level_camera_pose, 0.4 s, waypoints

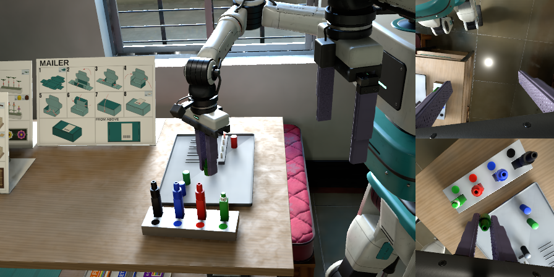R -43 660 983, 0 100 0, -64 0 77, 21. L 188 391 661, 0 100 0, 16 0 -99, 128. Base. Camera 1591, -3 51 86, 100 7 0
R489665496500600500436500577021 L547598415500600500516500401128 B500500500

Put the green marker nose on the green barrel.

R496666483500600499418500557000 B499500500
